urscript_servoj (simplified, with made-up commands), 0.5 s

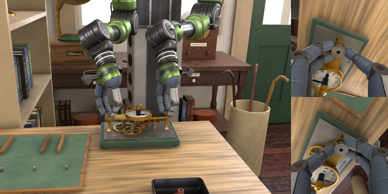R joints 32 -12 107 33 -72 123, 401 -354 94, -2 0 -100, -93 -37 1, 16, tips 0 -16 145, 12 17 146, -12 17 146. L joints -54 18 71 -34 -69 -118, 444 -178 95, -2 0 -100, 100 3 -2, 16, tips 0 17 145, 12 -17 146, -12 -15 147. Torso joints 817. Base. Camera 1265 -558 441, -89 33 -32, 34 94 2
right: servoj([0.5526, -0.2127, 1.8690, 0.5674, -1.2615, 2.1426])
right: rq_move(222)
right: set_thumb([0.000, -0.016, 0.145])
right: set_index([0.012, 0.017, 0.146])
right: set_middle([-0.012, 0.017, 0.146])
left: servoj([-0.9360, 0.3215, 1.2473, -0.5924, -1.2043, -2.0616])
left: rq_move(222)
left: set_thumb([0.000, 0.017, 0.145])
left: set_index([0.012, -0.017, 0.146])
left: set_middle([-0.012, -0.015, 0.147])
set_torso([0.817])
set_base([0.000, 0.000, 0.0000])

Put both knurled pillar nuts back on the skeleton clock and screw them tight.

right: servoj([0.4186, -0.2846, 1.9289, 0.1044, -0.9457, 2.9761])
right: rq_move(252)
right: set_thumb([0.000, -0.009, 0.142])
right: set_index([0.012, 0.013, 0.144])
right: set_middle([-0.012, 0.010, 0.144])
left: servoj([-0.8565, 0.2357, 1.3683, -0.1681, -0.9167, -2.8738])
left: rq_move(253)
left: set_thumb([0.000, 0.008, 0.142])
left: set_index([0.012, -0.010, 0.144])
left: set_middle([-0.012, -0.010, 0.145])
set_base([0.000, 0.000, -0.0004])
